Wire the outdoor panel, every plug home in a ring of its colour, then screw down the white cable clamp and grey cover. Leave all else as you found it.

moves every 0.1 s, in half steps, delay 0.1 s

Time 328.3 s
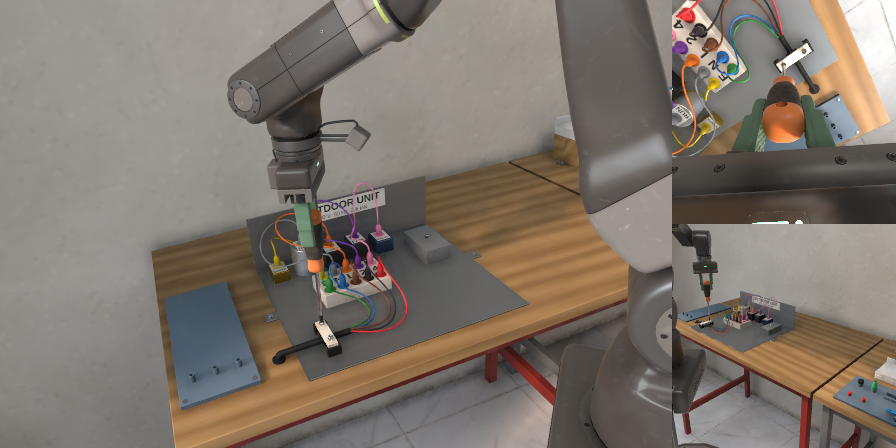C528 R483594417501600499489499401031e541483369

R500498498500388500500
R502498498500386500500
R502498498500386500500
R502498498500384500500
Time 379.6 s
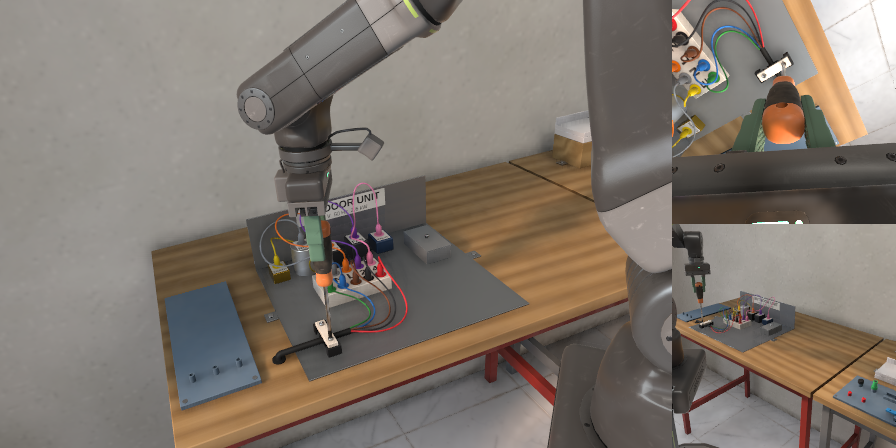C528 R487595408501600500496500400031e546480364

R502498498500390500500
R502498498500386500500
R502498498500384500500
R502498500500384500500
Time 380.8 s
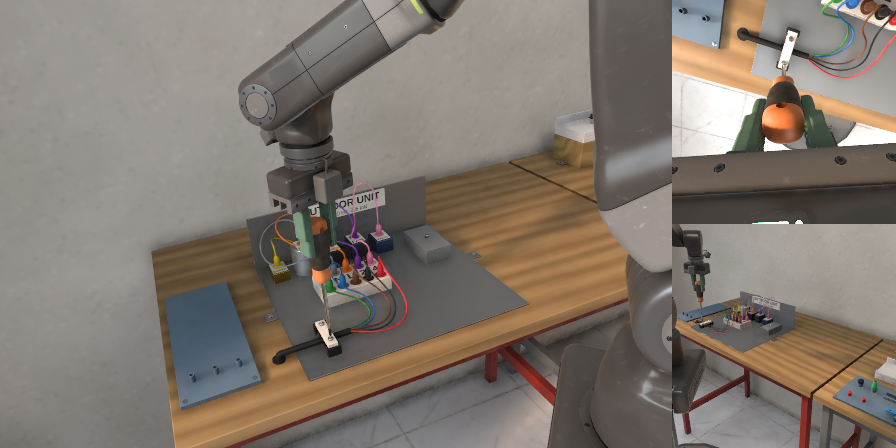C528 R487594408500600500565500576031e547480363

R502498498502384500500
R502498498502386500500
R500498498500386500500
R500500500500384500500
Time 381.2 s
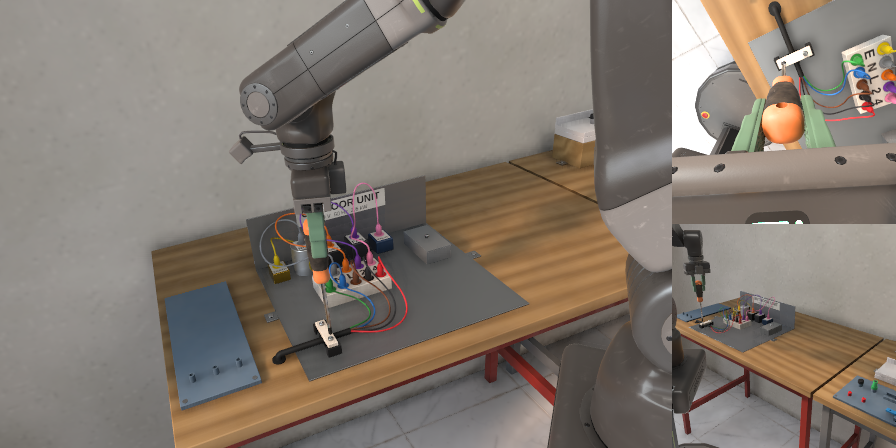C528 R487594408499600501486499599031e547480363

R502500500500384500500
R502498498500384500500
R500498498500384500500
R500500500500392500500
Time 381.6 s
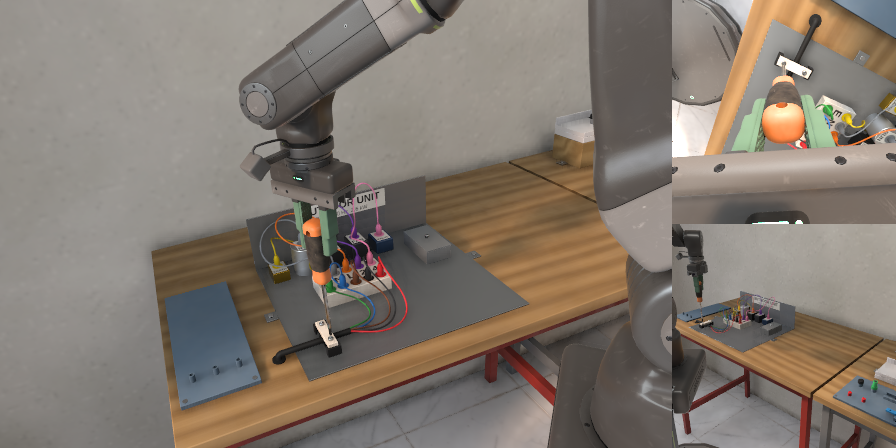C528 R487594408499600499416500554031e547480363

R502508500500432500500
R502514498
R502510498
R502502498500500500500
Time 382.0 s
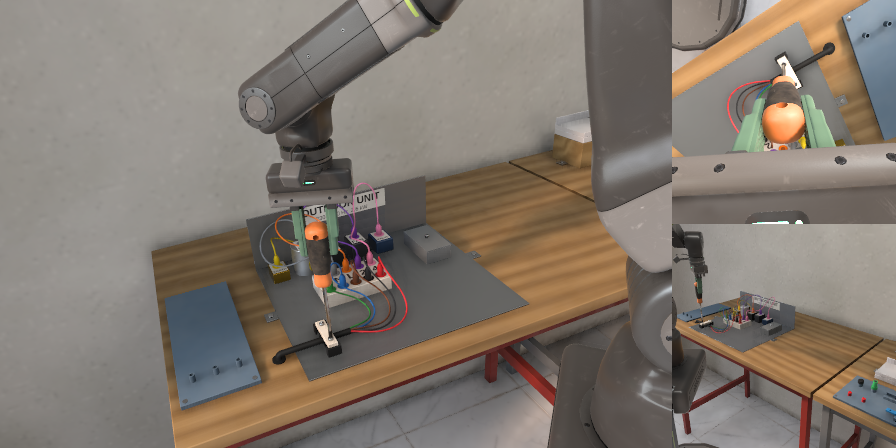C528 R487596408500600499400500506031e546480364

R502502500
hold
R502502500500508500500
R502502498500548500500
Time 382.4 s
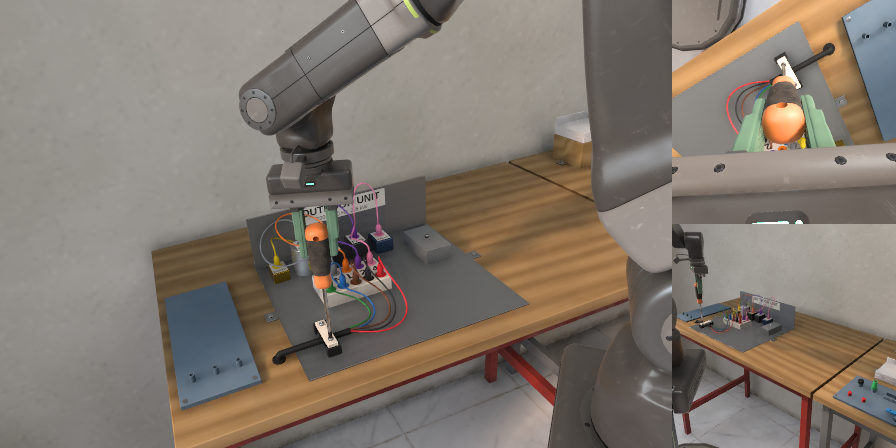C528 R487596408500600499400500506031e546480364

R502502498500594500500
R502502498500616500500
R502502500500618500500
R502502500500620500500
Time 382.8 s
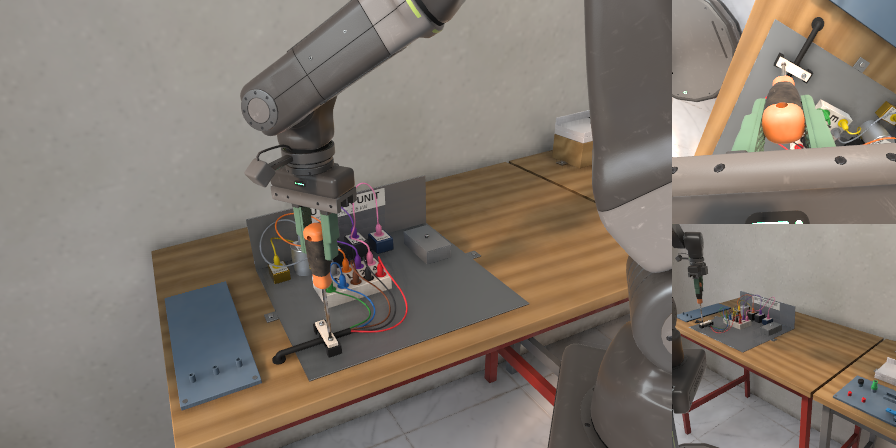C528 R487596408499600500425500566031e546480364

R502502498500620500500
R502502498500620500500
R502502498500620500500
R500502498500620500500
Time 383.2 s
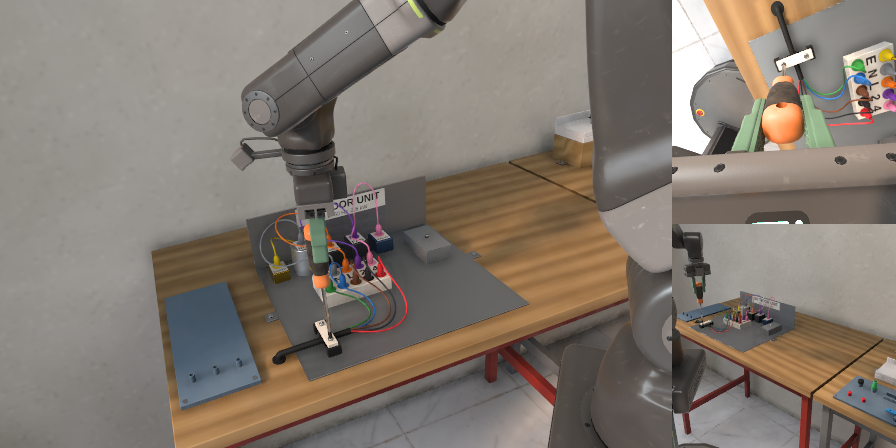C528 R487596408499600500502500600031e546480364

R500502498500620500500
R502502500500620500500
R502502500500620500500
R502502498500620500500
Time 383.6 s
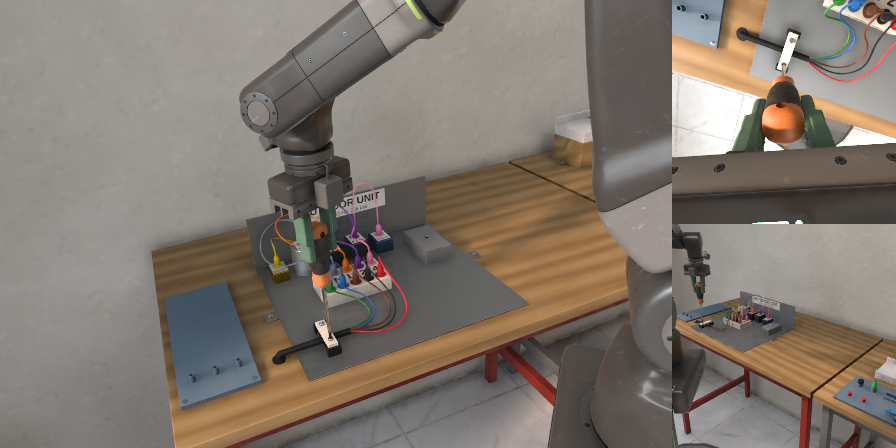C528 R487596408500600501578500563031e546480364

R502502498500620500500
R502502498500620500500
R502502498500620500500
R502502498500622500500
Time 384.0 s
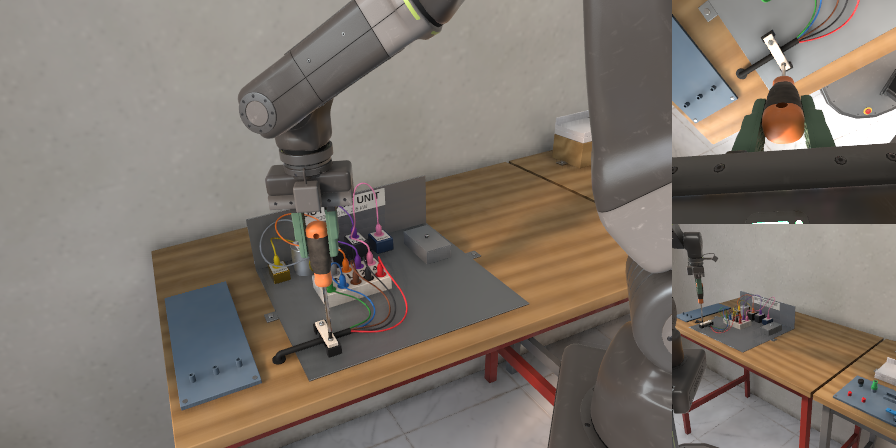C528 R487596408501600501598499482031e545480364

R502502498500622500500
R502502498500624500500
R502502500500618500500
R500502500500592500500
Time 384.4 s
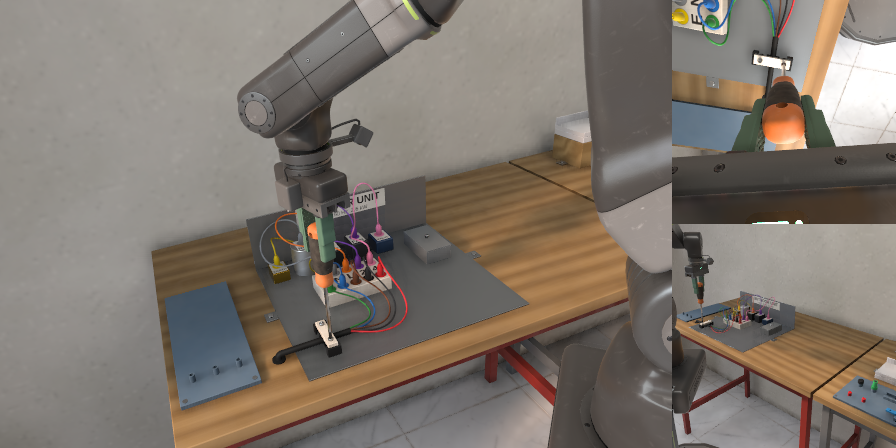C528 R487596408501600500550500414031e545480364

R500498498500470500500
hold
R502498498
hold
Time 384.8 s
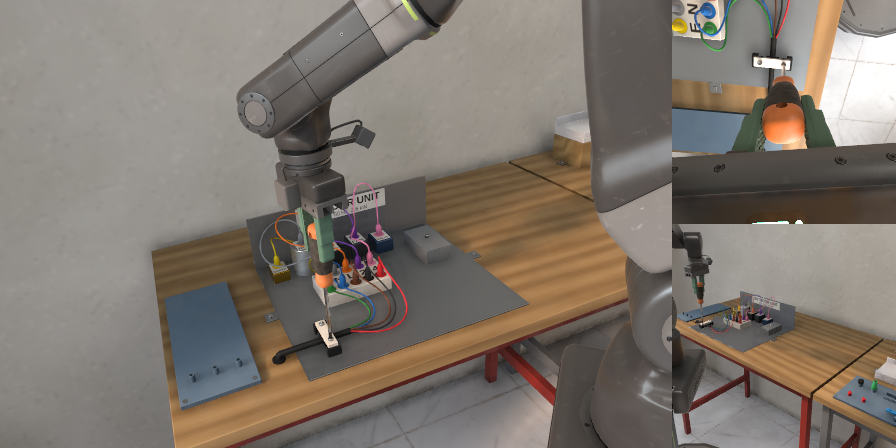C528 R487596408501600500553500415031e545480364

R502498500500496500500
R502496498
R502490498500496500500
R506480501500490500500
R516462510500476500500
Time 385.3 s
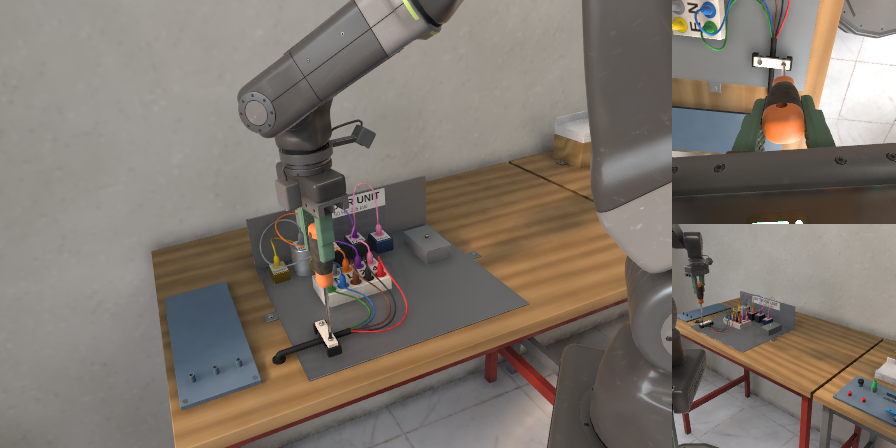C528 R487596408501600500554500416031e546480364

R532444522500456500500
R549424536502430500500
R562432541500414498500
R565452550498406498500
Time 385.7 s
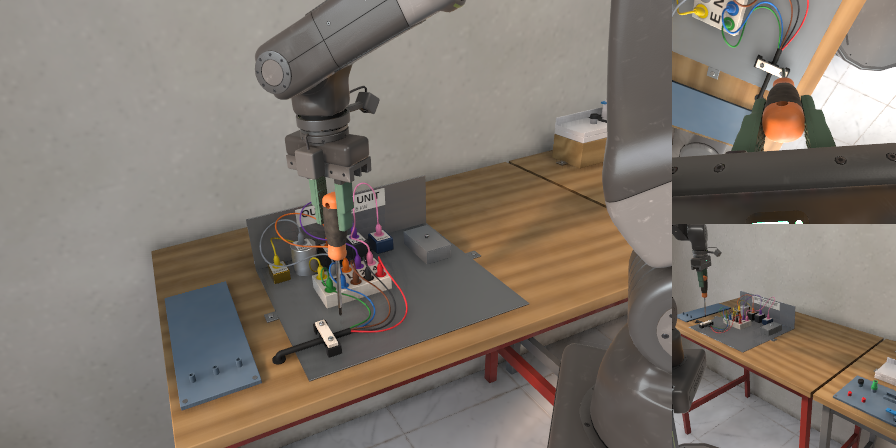C528 R495585413500600500582500443031e553478362

R566460554498400498500
R569468559498398500500
R565478564500398500500
R562488571500398500500
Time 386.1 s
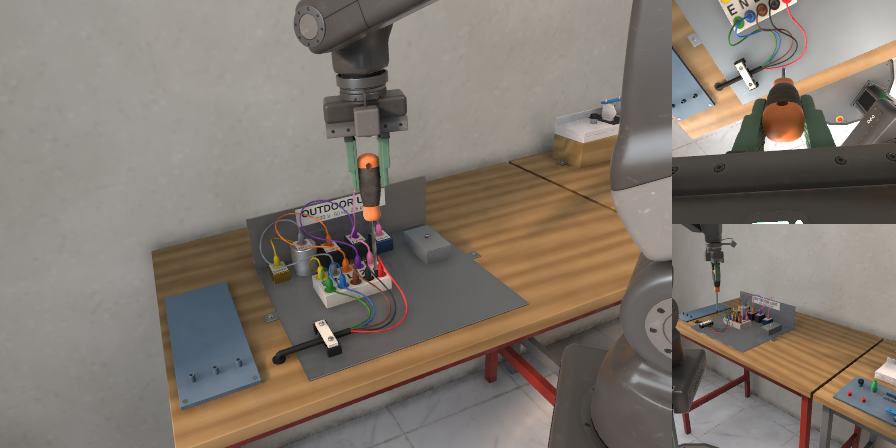C528 R509577425500600499599500512031e561476363

R560496577500398500500
R560500579500398500500
R558500577500398500500
R553502572500398498500
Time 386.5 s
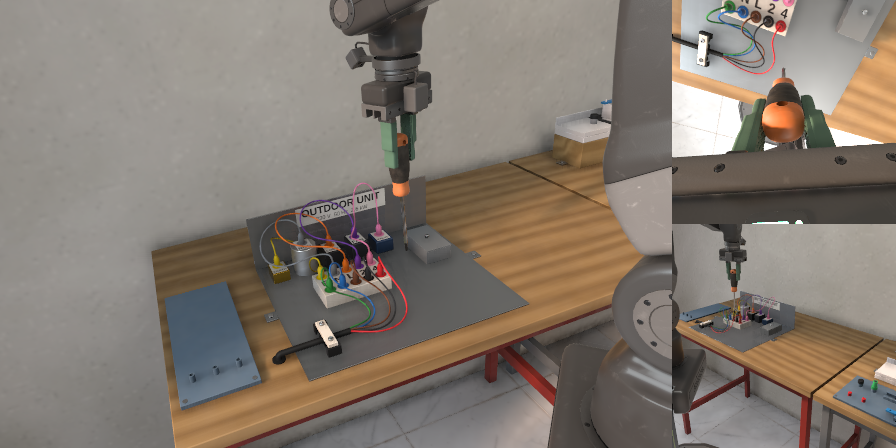C528 R522576442500600499564501577031e562477368

R546504568500398500500
R534508559500398500500
R523510552502398500500
R514510546502398500500
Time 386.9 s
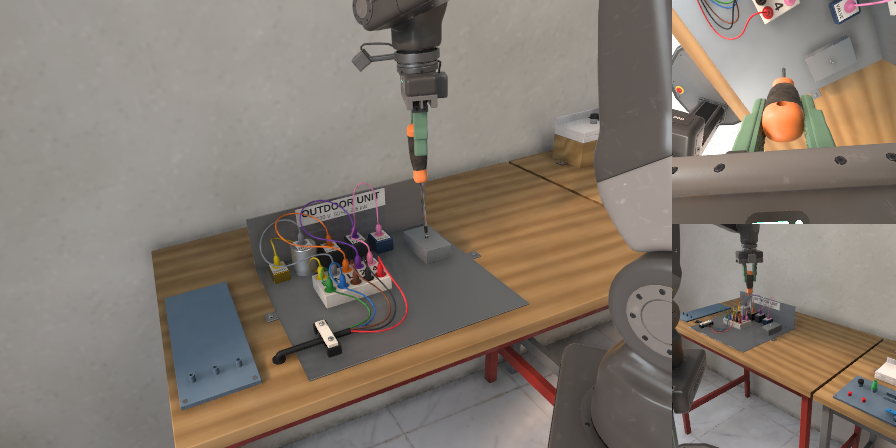C528 R530578456501600498495502600031e561479378

R513510544500398502500
R511512543500400502500
R511512541500400500500
R513512542502398500500
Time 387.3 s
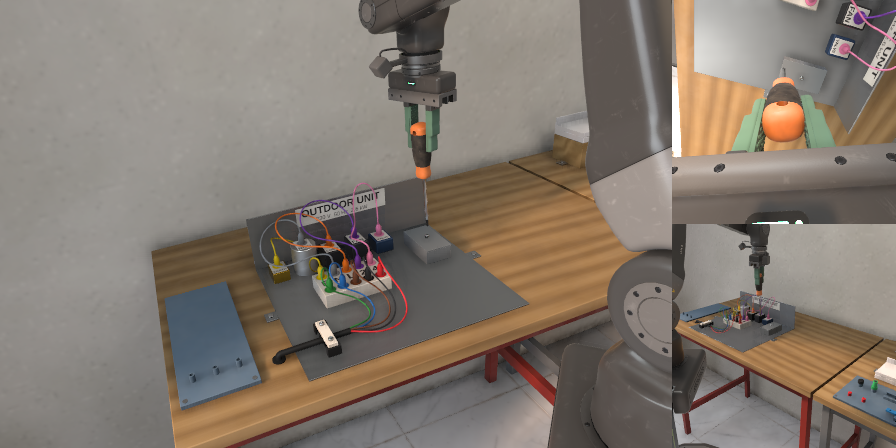C528 R533581466500600499428501570031e559482386

R513510542502400502500
R512510540500406502500
R509508535500418500500
R507506524502438500500
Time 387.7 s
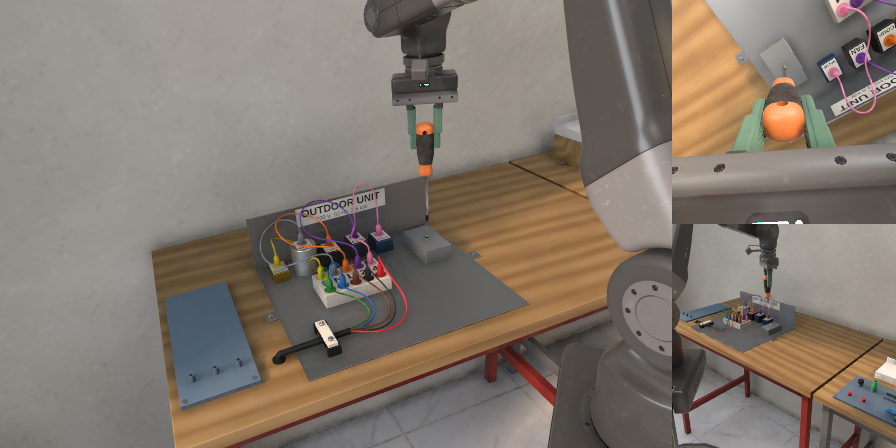C528 R536583475500600499400500506031e558486393

R505504513502462500500
hold
hold
hold
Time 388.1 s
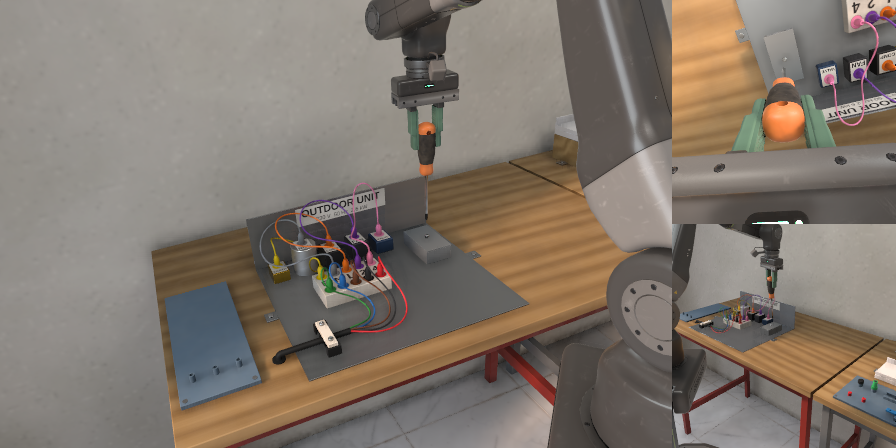C528 R536584478500600499402500482031e557487397

hold
hold
R501496496
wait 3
R499512496496500501500
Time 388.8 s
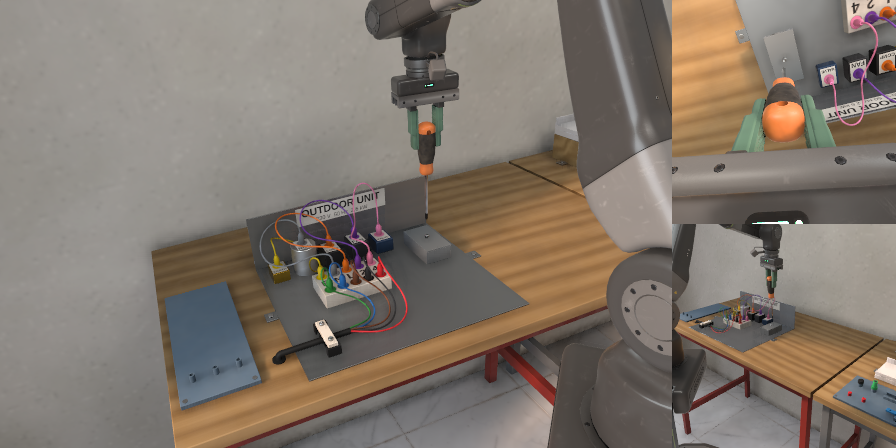C528 R536584478500600499402500482031e557487396

R499524496491500502500
R501526496
R501520496498500500500
R501514496
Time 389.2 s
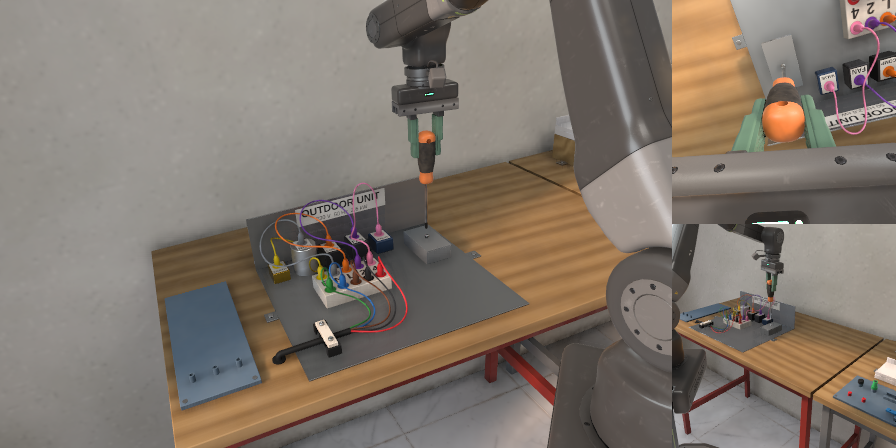C528 R536589478500600495402499482031e556489399

R500514498
R500514498
R500512498
R500506498
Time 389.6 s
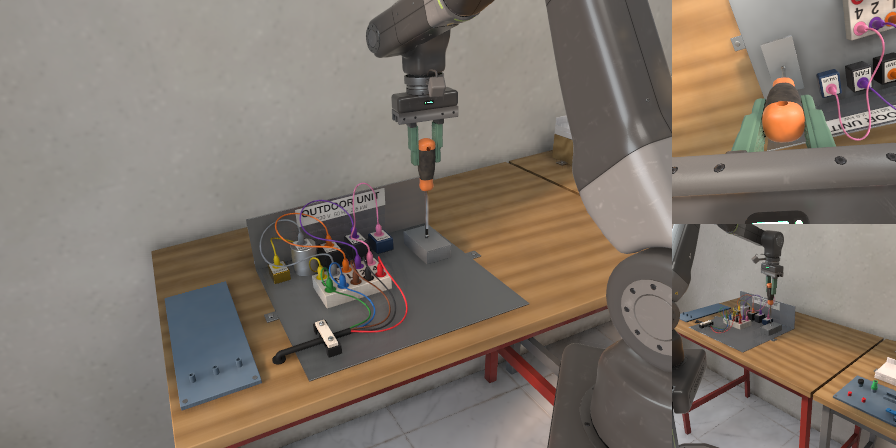C528 R536592478500600495402499482031e556490401

R501504496
hold
hold
R500504498500548502500
R498504498500598502500
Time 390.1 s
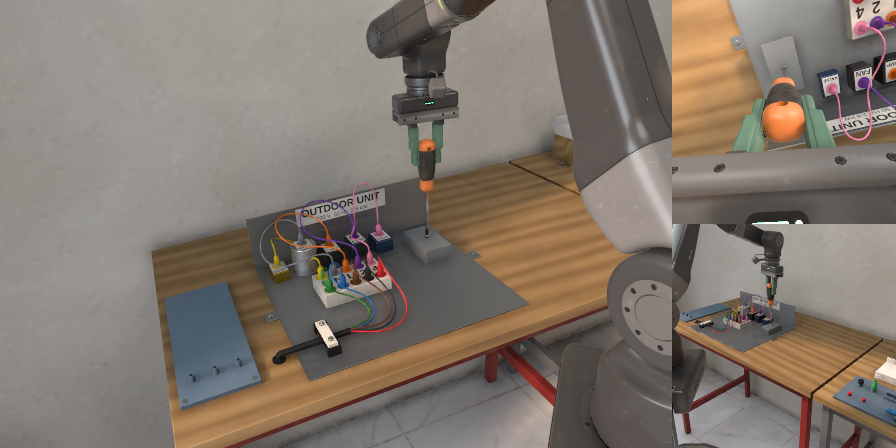C528 R536592478500600496401499486031e556490401

R498504498500618500500
R498504498500620500500
R500504498500620502500
R500504498500620502500
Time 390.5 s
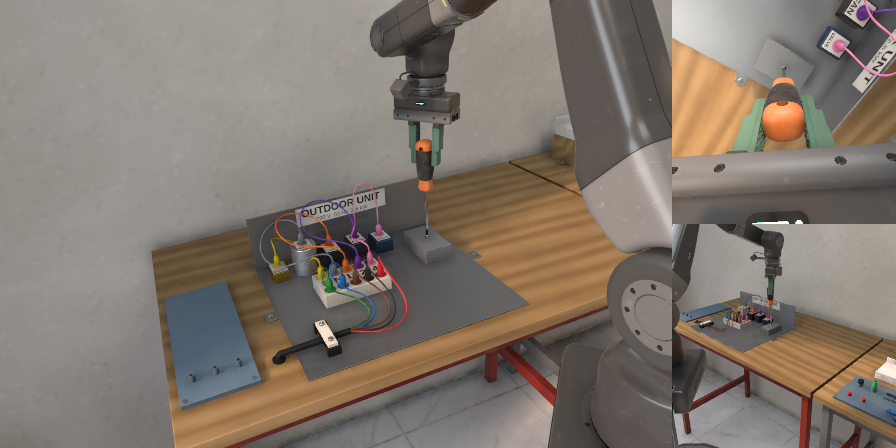C528 R536592478496600497424499565031e556489400

R500504498500620500500
R498504498500622500500
R500504498500622500500
R500504498500614500500
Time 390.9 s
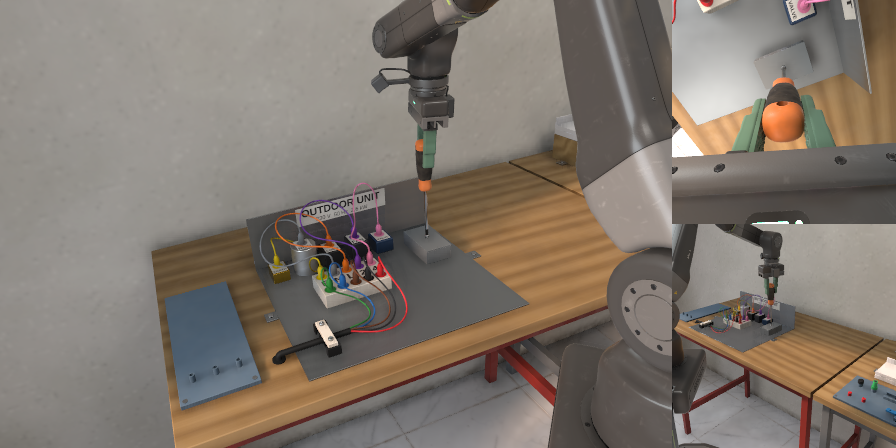C528 R536592478495600501491499600031e557488399

R500504498500588500500
R500504498500558500500
R500504498500544500500
R500504498500540500500
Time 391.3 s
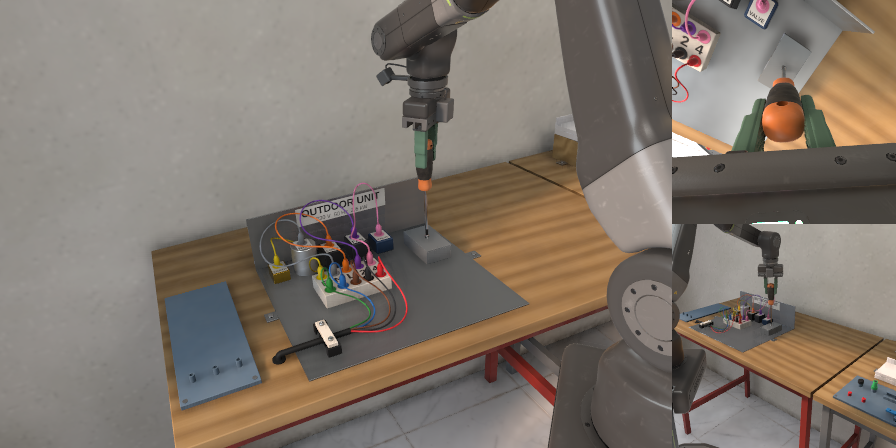C528 R536592478497600504557499582031e557488398

R500504498500540500500
R502504498500540500500
R502504498500540500500
R500504498500540500500
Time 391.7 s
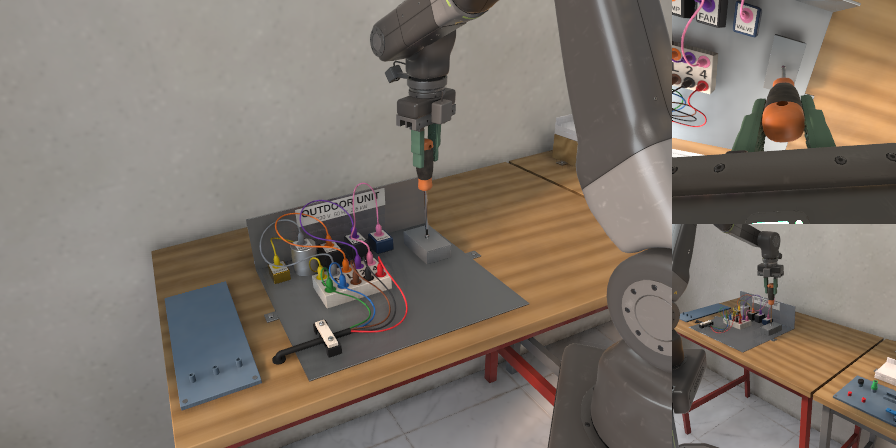C528 R536592478498600504578499563031e557488397

R500504498500542500500
R500504498500542500500
R501504496500540500500
R501504496500544500500
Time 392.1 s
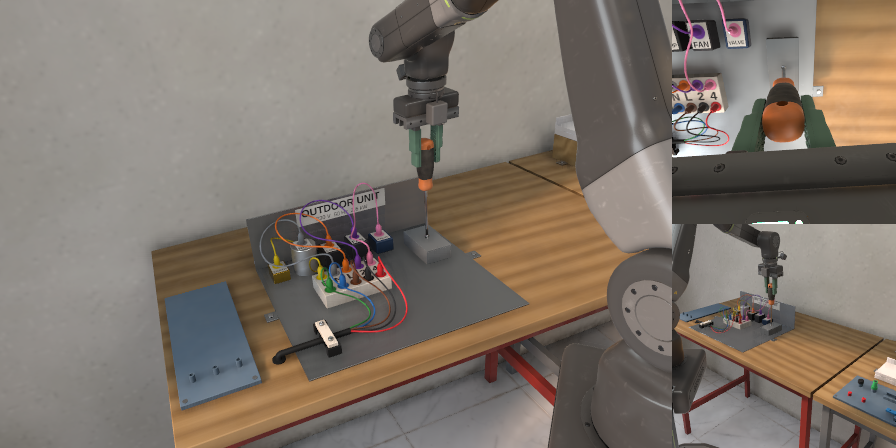C528 R536592478499600504592499540031e557488397

R503504497500572500500
R502504498500602500500
R502504498500618500500
R501504496498620500500
